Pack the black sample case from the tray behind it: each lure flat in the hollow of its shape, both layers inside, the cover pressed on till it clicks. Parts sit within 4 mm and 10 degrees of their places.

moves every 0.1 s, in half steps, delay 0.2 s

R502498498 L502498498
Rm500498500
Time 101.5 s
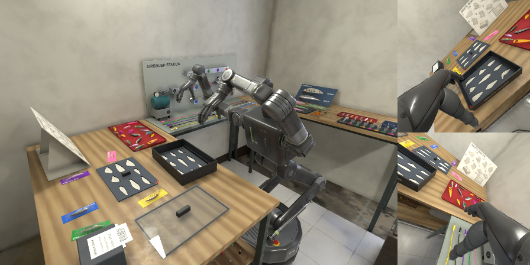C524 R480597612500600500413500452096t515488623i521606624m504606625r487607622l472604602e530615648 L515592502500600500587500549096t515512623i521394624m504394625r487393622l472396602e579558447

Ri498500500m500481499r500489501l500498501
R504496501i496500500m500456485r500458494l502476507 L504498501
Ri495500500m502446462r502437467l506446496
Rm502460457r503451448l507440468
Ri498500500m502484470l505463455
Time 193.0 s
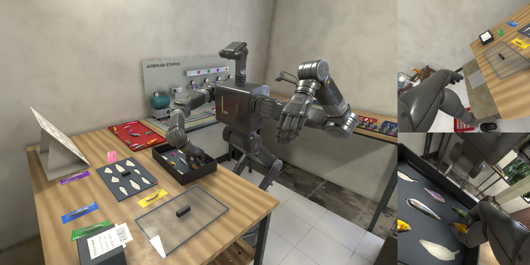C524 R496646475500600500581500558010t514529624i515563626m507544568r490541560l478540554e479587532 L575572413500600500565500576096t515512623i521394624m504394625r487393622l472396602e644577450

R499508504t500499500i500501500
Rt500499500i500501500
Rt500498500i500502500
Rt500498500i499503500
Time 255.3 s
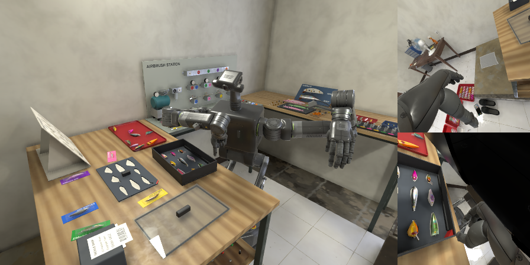C524 R521628482500600501508499600028t515518626i516577627m504545590r490541566l479539560e466591505 L625601424500600500535500594096t515512623i521394624m504394625r487393622l472396602e678599490

Rt501475496i503522497m502551525
Ri505512497m501535507
Rm501516500
hold
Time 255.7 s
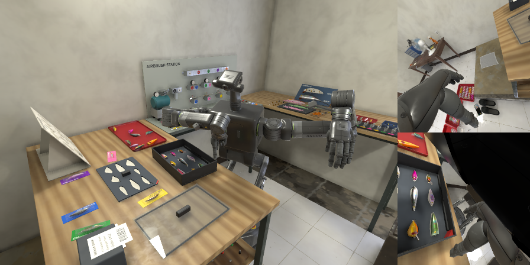C524 R521628482500600501508499600096t515489623i521603625m506599626r490541566l479539560e466591505 L625601424500600500535500594096t515512623i521394624m504394625r487393622l472396602e678599490

R498498502t500506501i501499500m500499499
R474494500500508500500t500513502i500494500m500492500e486482514
R444490495500520500500t499517501i500490500m500488500e465474531
R414486491500534500500t500514500i500492499m500487500e444482544
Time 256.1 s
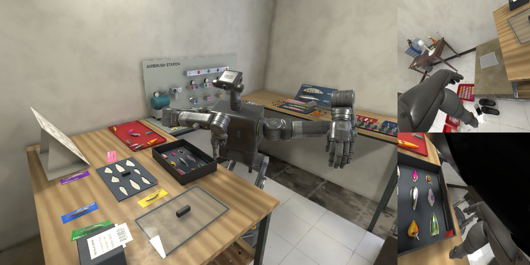C524 R520628482500600501510499600092t515494624i523600626m506602625r490541566l479539560e465590506 L625601424500600500535500594096t515512623i521394624m504394625r487393622l472396602e678599490

R397486488498546500500t500512500i500491499m500488500e433496552
R390488489498554500500t500513500i500489500m500488500e433502554
R390488489500558500500t500515500i500488500m500488500e436502561 L500496502
R396488490500562500500t500513500i500488500m500488500
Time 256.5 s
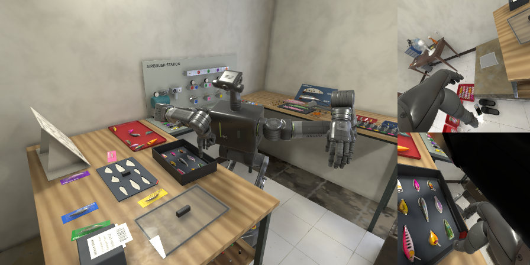C524 R498625479501600500543500590055t515514624i523584625m506583625r490541566l479539560e452588517 L625601424500600500535500594096t515512623i521394624m504394625r487393622l472396602e678599490

R399490488500564500500t500509500i500488500m500488500
R403492489500566502500t500501500i500489500m500490500
R403494489500566502500t500502500i500495500m500495500e461504555
R405496489500566502500t500499500i501500500m500499500e467498554
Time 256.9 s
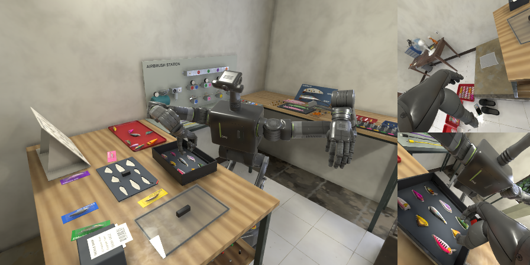C524 R478624477500600500578499563031t515524624i523570625m506569625r490541566l479539560e441589528 L625600424500600500535500594096t515512623i521394624m504394625r487393622l472396602e678600490

R407496489500566500500t500505499i500499499m500498499r500500499l500500499e470506550
R408498492500566500500t500502500i500498500m500499500r500499500l500499500e471516544
R406504491500568500500t500503500m500498500e473516544
R405506489498568502500t500499501i500501501m500500501r500500501e476510547
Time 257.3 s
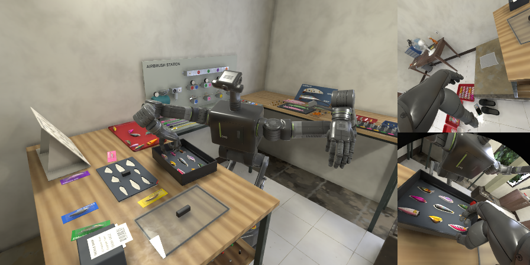C524 R462623475501600501596499527027t515527624i524569625m506568625r490540566l479539559e435590538 L625600424500600500535500594096t515512623i521394624m504394625r487393622l472396602e678600490

R405508489498568502500t500499500i500499500e480506539
R405512489500566502500l500501500e484510536
R402518491500564500500e487508532
R401524488500562502500
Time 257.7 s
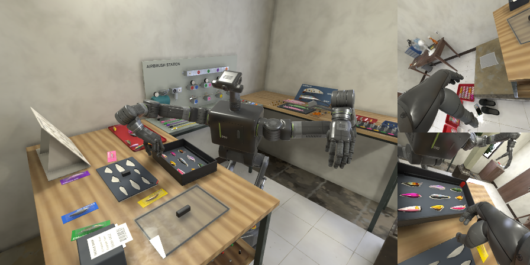C524 R443625472500600500598500480027t515526624i524568625m506568626r490540566l479539560e431593547 L625600424500600500535500594096t515512623i521394624m504394625r487393622l472396602e678600490

R399528488500562502500
R397532488500558502500
R396536490498554500500
R408534490498544502500
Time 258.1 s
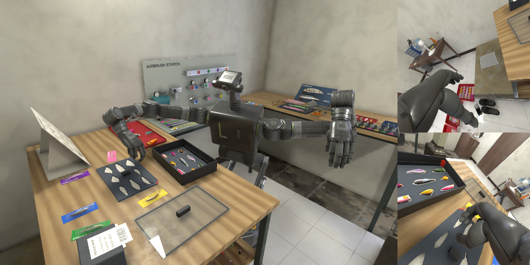C524 R422631470500600501581500441027t515526624i524567625m506568626r490540566l478539560e429595550 L625600424500600500535500594096t515512623i521394624m504394625r487393622l472396602e678600490

R427530490500532502500
R456518495500518502500
R482508499
hold
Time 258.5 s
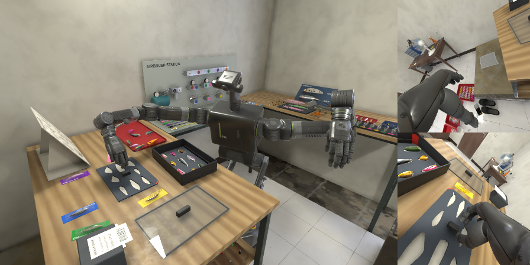C524 R407638468500600501565500424027t515526624i524567625m506568626r490540566l478539560e429599548 L625600424500600500535500594096t515512623i521394624m504394625r487393622l472396602e678600490

hold
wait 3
R502498500
hold
hold
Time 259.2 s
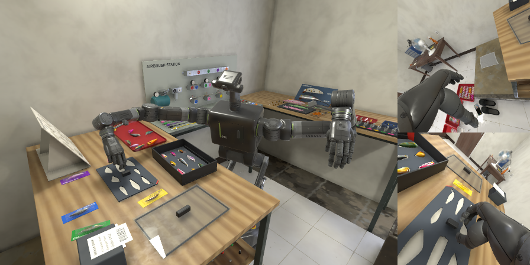C524 R407638468500600500564500423027t515526624i524567625m506568626r490540566l478539560e429599548 L625600424500600500535500594096t515512623i521394624m504394625r487393622l472396602e678600490

R502498502
hold
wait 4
R518506501e498496514
R536518500498498500500
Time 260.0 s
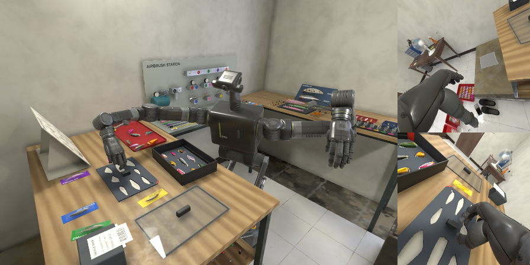C524 R407638468500600500564500423027t515526624i524567625m506568626r490540566l478539560e429599548 L625600424500600500535500594096t515512623i521394624m504394625r487393622l472396602e678600490

R533532499
R516542501
R504538501
R502528500t500502500i500498500m500496499
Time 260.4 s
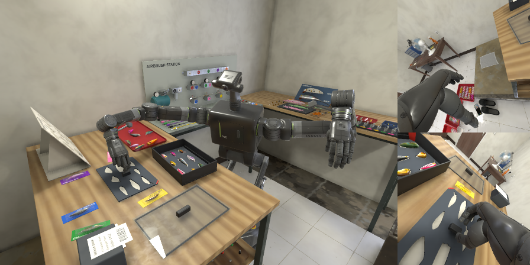C524 R412643467500600500565500424027t515526624i524567625m506568626r490540566l478539560e427600552 L625600425500600500535500594096t515512623i521394624m504394625r487393622l472396602e678600490

R502514502500500500500t500504500i500495500m500494499
R502506502t500504500
R500502502t500504500i500495500m500496500
Rt500504500i500495500m500496500
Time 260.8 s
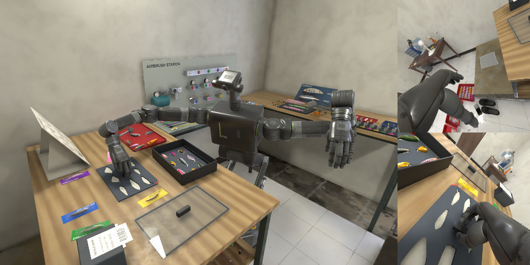C524 R413648467500600500565500424020t515529624i524564625m506563625r490540566l478539560e427602552 L625600424500600500535500594096t515512623i521394624m504394625r487393622l472396602e678600490

Rt500499500i500495500m500496500
Rt500504499i500498499m500499499r500500499
Rt501515496i499495498m499495498r500500497l501500498
Rt502525491i498491496m499492496
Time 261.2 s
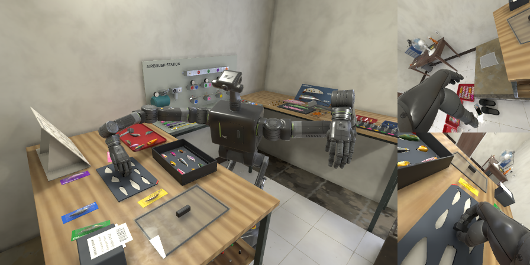C524 R413648467500600500565500424016t515529624i524559626m506560625r490540566l478539560e427603552 L625600424500600500535500594096t515512623i521394624m504394625r487393622l472396602e678600490

R500494502t503525490i498489496m499490495r500500497l501500497
R500480502t503525491i498487496m500488495r500500497
R502460502t503524491r500500497l501500498
R505430505i498487495r500500497l500500498e506466499
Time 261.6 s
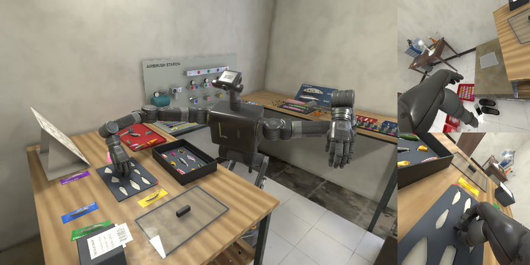C524 R412648467500600500565500424013t515533624i523560625m506560625r490540563l479539557e427602552 L625600424500600500535500594096t515512623i521394624m504394625r487393622l472396602e678600490

R511408510r500500497l500500498e508458503
R523400522500502500500e503456519
R539408533500504500500r500501497l500501498e498460538
R555428547500504500500
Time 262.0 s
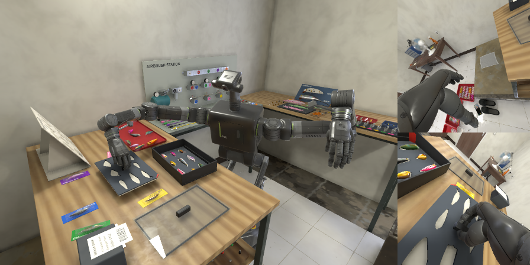C524 R415632469500600500565500424013t515532624i524560625m507560625r490540559l479540554e428595554 L625600424500600500535500594096t515512623i521394624m504394625r487393622l472396602e678599490

R570450560500504500500
R577474567500504498500r500501499l500501498
R580488567500504498500
R582498568500504498500e498508579
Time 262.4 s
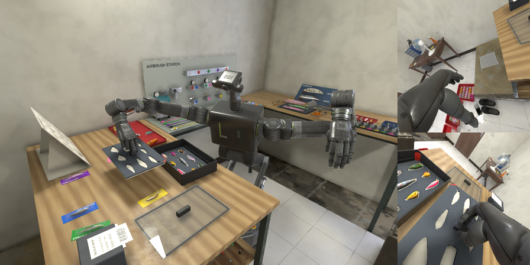C524 R427621479500600500562500422013t515532624i524560625m507560625r490541557l478541552e426592569 L625600425500600500535500594096t515512623i521394624m504394625r487393622l472396602e678600490

R584500570500504500500r499501499e502506577
R584502570500504500500
R580506567
R568506557500502498500
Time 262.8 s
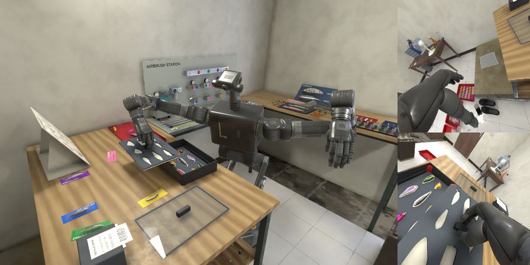C524 R442621491499600500560500420013t515532624i524560625m507560625r490542556l478541551e426594584 L625600424500600500535500594096t515512623i521394624m504394625r487393622l472396602e678600490

R554506545
R530502527
hold
hold
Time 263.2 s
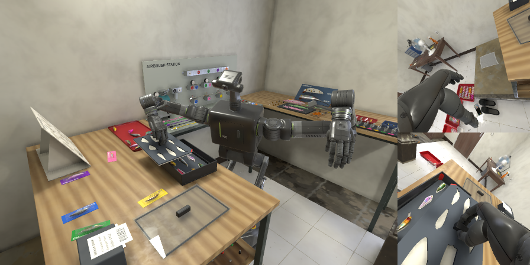C524 R455623501500600500559500419013t515532624i524560625m507560625r489542556l478541551e427597592 L625600425500600500535500594096t515512623i521394624m504394625r487393622l472396602e678600490

R500498500
hold
hold
hold
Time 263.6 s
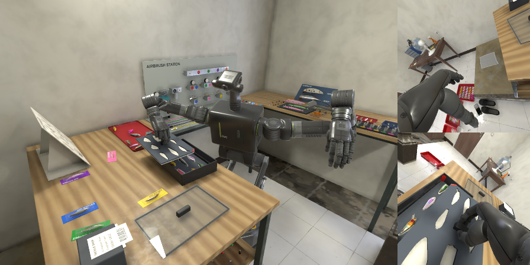C524 R455623501500600500559500419013t515532624i524560625m507560625r489542556l478541551e427597592 L625600425500600500535500594096t515512623i521394624m504394625r487393622l472396602e678600490

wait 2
R516498499500500498500
R537500496499500496500
R556500491499502494500
R567502488497502491500e500488488
R571504487498502489500m498487494r500501500e501484484
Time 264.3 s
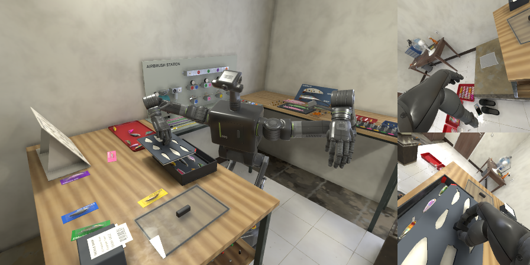C524 R460623501502600500559499419013t515532624i524560625m507560625r489542556l478541551e427597591 L625600425500600500535500594096t515512623i521394624m504394625r487393622l472396602e678600490

R573508489498502489500
R566514490499500492500
R556522493499500496500
R533526495
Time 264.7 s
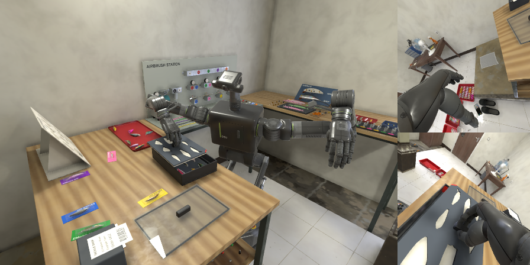C524 R474625498508600499558494419012t515532624i524560625m506559625r490543556l478541551e427594587 L625600424500600500535500594096t515512623i521394624m504394625r487393622l472396602e678600490

R514526498
R502514502
hold
hold
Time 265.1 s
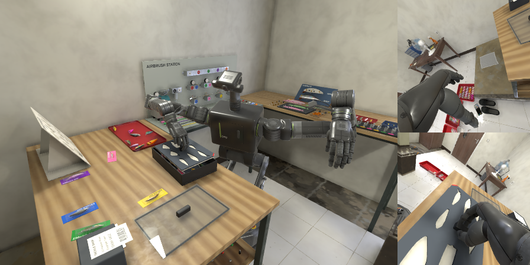C524 R480630496509600498558493419012t515532624i524560625m505559625r490543556l478541551e426595585 L625600424500600500535500594096t515512623i521394624m504394625r487393622l472396602e678600490

hold
hold
R494498501
R489498502
R488500502
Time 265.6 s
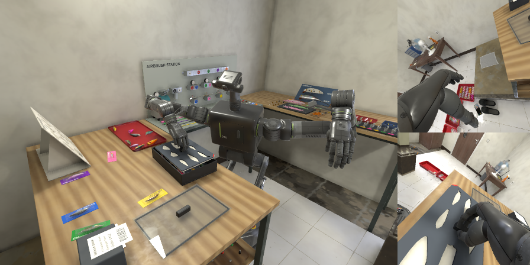C524 R480630497509600498558493419012t515532624i524560625m505559625r490543556l478541551e426595585 L625600424500600500535500594096t515512623i521394624m504394625r487393622l472396602e678600490

R489500504
R493504503
R496508501
R498510502
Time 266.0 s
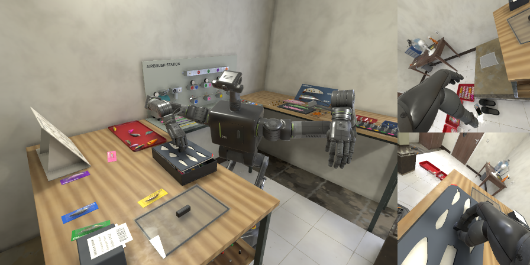C524 R478631497509600498558493419012t515532624i524560625m505560625r490543556l478541551e426596586 L625600424500600500535500594096t515512623i521394624m504394625r487393622l472396602e678600490

R498510502
R500510502500500502500
R500510502499500504500
R502510502499500506500
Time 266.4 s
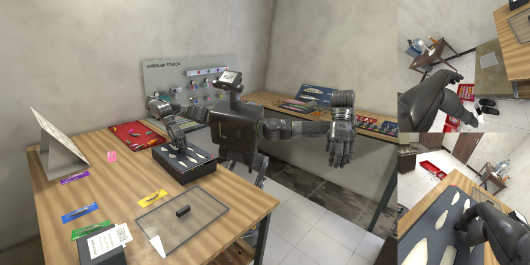C524 R478633497509600498558493419012t515532624i524560625m505560625r490543556l478541551e426596586 L625600424500600500535500594096t515512623i521394624m504394625r487393622l472396602e678600490

R502510502499502506500
R504510503499502506500
R504510503499500506500
R504508503499500506500
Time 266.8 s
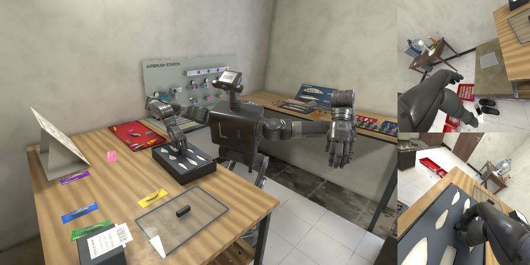C524 R478636497505600498558495418012t515532624i524559625m505560625r490543556l478541551e426596586 L625600424500600500535500594096t515512623i521394624m504394625r487393622l472396602e678600490

R504508503
R504508501499500504500
R502510500499500504500e501494496
R502510502e502492500
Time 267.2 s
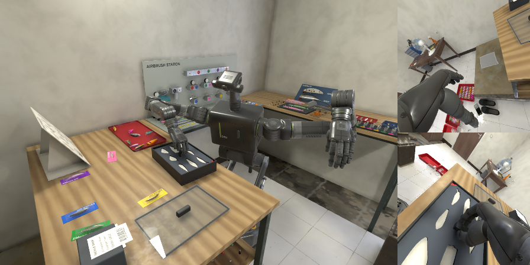C524 R479638497502600497558497418012t515532624i524559625m505560625r490543556l478541551e426596585 L625600424500600500535500594096t515512623i521394624m504394625r487393622l472396602e678600490

R502510502e499498504
R502510502
R500508502
R500508502
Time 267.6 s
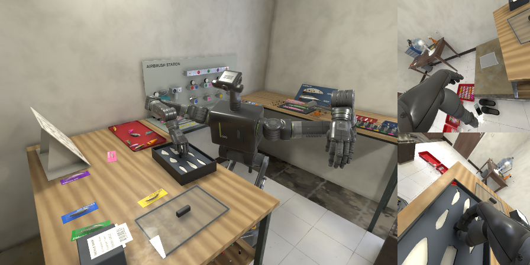C524 R479640497500600497558498418012t515532624i524559625m505560625r490543556l478541551e426596585 L625600424500600500535500594096t515512623i521394624m504394625r487393622l472396602e678600490

R500506502
R500506502500500502500
R500508502
R500498502500500500500
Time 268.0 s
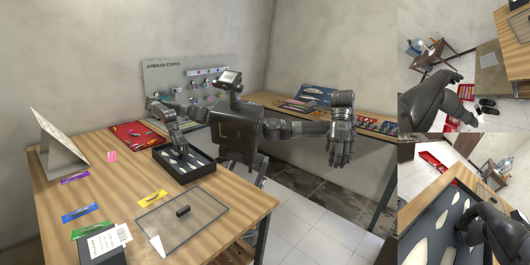C524 R479642497500600497558497418012t515532624i524559625m505560625r490543556l478541551e426596585 L625600425500600500535500594096t515512623i521394624m504394625r487393622l472396602e678600490

hold
hold
hold
hold
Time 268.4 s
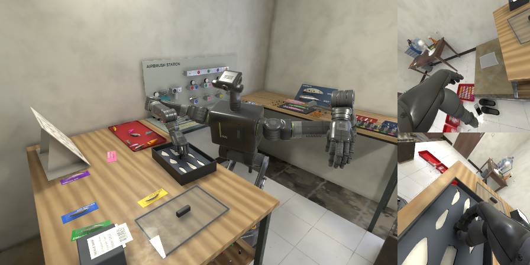C524 R479642497500600497558498418012t515532624i524559625m505560625r490543556l478541551e426596585 L625600424500600500535500594096t515512623i521394624m504394625r487393622l472396602e678600490

hold
Rt502516495i499492497m500492496
R500500502t500504499i500498499m500498499
Rt500499500i500501500m500501500
Rt500499500i500501500m500501500
Rt500499500i500502500m500502500
Rt500498500i500502500m500502500
Rt500494500i500506500m500507500r500499502l500499501
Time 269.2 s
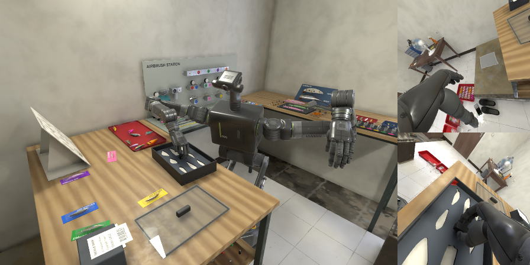C524 R479642497500600497558498418018t514529624i524562625m506562625r490543556l478541551e426596585 L625600424500600500535500594096t515512623i521394624m504394625r487393622l472396602e678600490

Ri500506500m500506500r500500504l501497503
Rt501497500r500499504l501498505
Rr501497504
Rt500501500m501500500r500498504
Rr500499505l500500502
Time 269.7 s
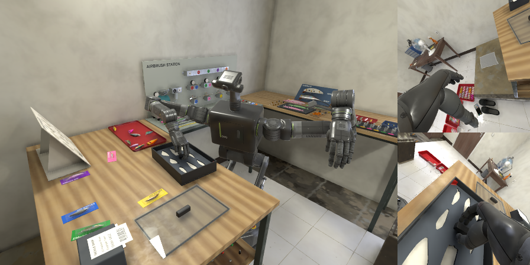C524 R479642497500600497558498418029t515524624i524568625m506568625r490542560l479539555e426596585 L625600424500600500535500594096t515512623i521394624m504394625r487393622l472396602e678600490

R500494502
R500486502l500500502
R500474502
R500460502502500500500l501500502
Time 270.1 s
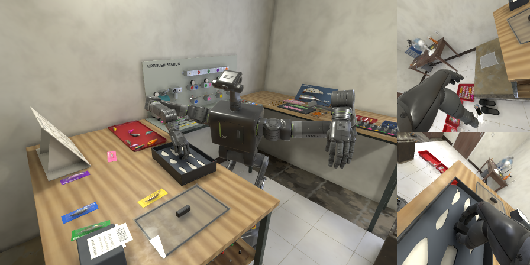C524 R479641497500600497558497418028t515525624i524568625m507568625r490540565l478539557e426596585 L625600424500600500535500594096t515512623i521394624m504394625r487393622l472396602e678600490

R500448502
R500448500504500501500
R500458500506500499500
R500476500
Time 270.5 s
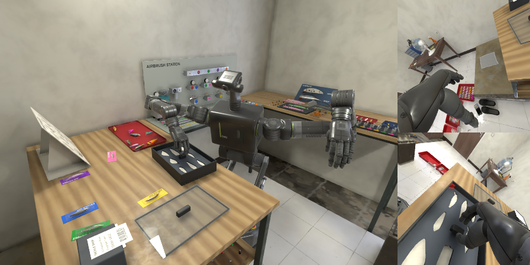C524 R480632497500600498558499418028t515525624i524568625m507568625r490540566l479539559e427593584 L625600425500600500535500594096t515512623i521394624m504394625r487393622l472396602e678600490

hold
hold
hold
hold
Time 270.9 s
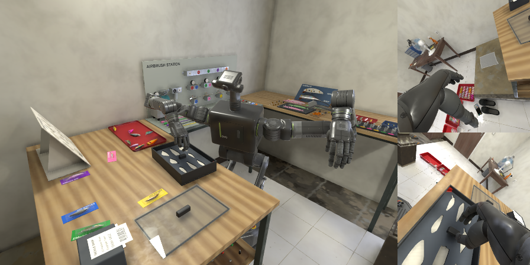C524 R480629497500600500558500418028t515525624i524568625m507568625r490540566l479539559e427592582 L625600424500600500535500594096t515512623i521394624m504394625r487393622l472396602e678600490

R498500502
hold
R496500501
R498500502
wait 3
Rt500498500i499503501m500499499
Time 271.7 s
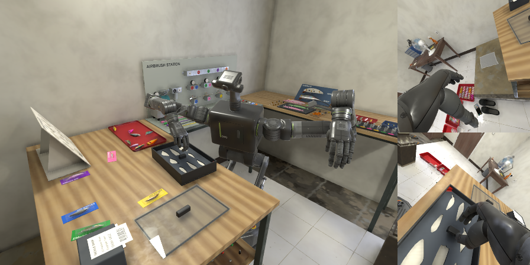C524 R479629497500600500558500418028t515525624i524568625m507568625r490540566l479539559e427592583 L625600424500600500535500594096t515512623i521394624m504394625r487393622l472396602e678600490

Rt500489502i498514503m499488491
Rt500476501i497527501m499476473
Rt501471500i496531498m499479460
Rt500474497i494522496m501490463
Rt500485497i494511497m501499478
hold
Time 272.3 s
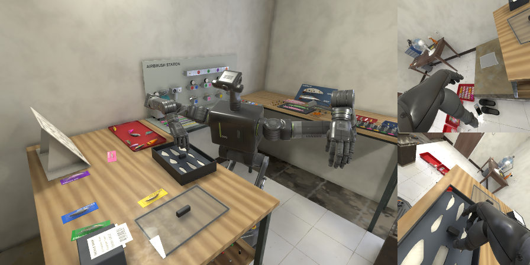C524 R479629497500600500558500418059t515498626i520600626m505543589r490540566l479539559e427592583 L625600424500600500535500594096t515512623i521394624m504394625r487393622l472396602e678600490

Rm500500497
hold
hold
hold
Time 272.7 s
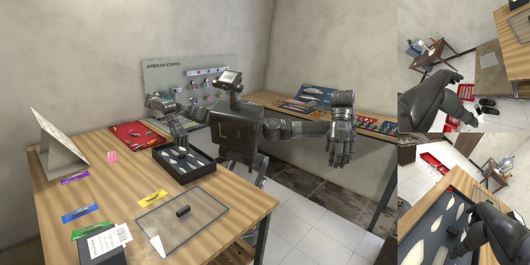C524 R479629497500600500558500418071t515488623i515605624m506544574r490540566l479539559e427592583 L625600424500600500535500594096t515512623i521394624m504394625r487393622l472396602e678600490

hold
R478494486500516500500t500503501i500496501
R456490473500534500500t500509501i500491501e504488503
R439488462500554500500t500511501i500488501
R436488457498566500500t500512500i500491499
R438492458498572502500t500511500i500490500
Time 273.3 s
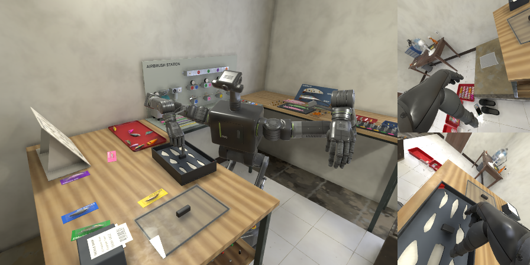C524 R472628492500600501540500408058t515496624i515594626m506544574r490540566l479539559e427590583 L625600424500600500535500594096t515512623i521394624m504394625r487393622l472396602e678600490

R439492460498574502500t500512500i500488500
R443494463500574500500t500513500i500488500e508468475
R447494463500574500500t500511500i500489500e512460465
R447494465500576502500t500510500i500488500e513460457
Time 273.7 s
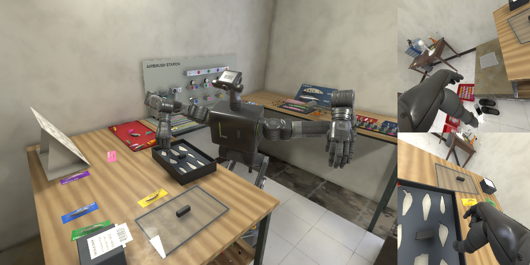C524 R459627483501600500484500401033t515513624i515578625m506544574r490540566l479539559e428586579 L625600424500600500535500594096t515512623i521394624m504394625r487393622l472396602e678600490

R450496468500576502500t500509500i500488500e514464450
R450498468500576502500t500509500i500494500e517464442
R451500466500576502500t500499500e520464436
R450504468498576502500t501506499i501491498m500500499r500500499l500500499e523470431
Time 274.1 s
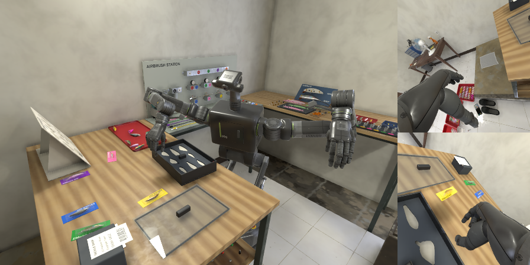C524 R448626476500600500437500422017t515524625i515567626m506544574r490540566l479539559e431579570 L625600424500600500535500594096t515512623i521394624m504394625r487393622l472396602e678600490

R450510468498576500500t500502500i500497500m501500500r500501500l500500501e525474429
R450514468500576500500t500504500m500500501r500500501
R450516468500574500500t500503500i500498500m500500501r500500501l500500501
R449522466500574500500t501513497i501488496m500500497r500500497l500500498
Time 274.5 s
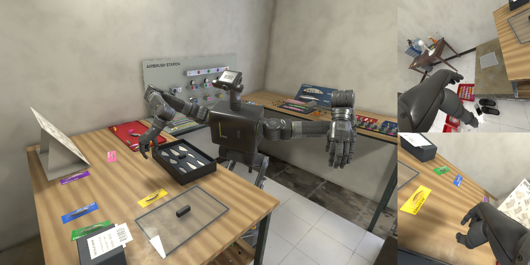C524 R440628470500600500409500458012t515526624i516564625m507543574r490541566l479539560e436573556 L625600424500600500535500594096t515512623i521394624m504394625r487393622l472396602e678600490

R447528465500574502500t500501500i499501500m500500499r500500499l500500499
R445536465500574502500i499506501m500500501e535518408
R445540465500570502500
R450540468498558500500r500500501
